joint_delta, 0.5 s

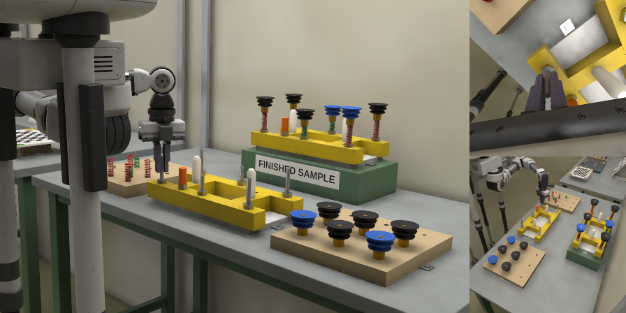R joints -96 97 80 133 78 93 77, 542 170 64, 0 0 -100, 92 -40 0, 9. Torso joints 617. Base. Camera -397 -976 407, 71 67 -21, 69 -72 2

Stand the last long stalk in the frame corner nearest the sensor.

R500499503501503498500512 B500500500
